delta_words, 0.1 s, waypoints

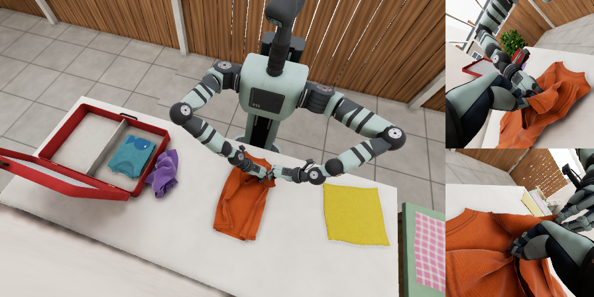R 179 1053 430, 17 98 -5, 94 -18 -28, 0, tips 12 32 105, 17 40 105, 4 39 106, -10 38 103. L 218 966 401, -33 94 11, 89 34 -30, 0, tips 12 -31 106, 18 -40 105, 3 -39 106, -11 -38 102. Base. Camera 1082, 0 87 48, 100 0 0

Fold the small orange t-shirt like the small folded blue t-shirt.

R right 1t503516492i500493496m500499497r500504500 L down 1 tipaway 0t500492498i499504498m501503498r500499500 B501500500
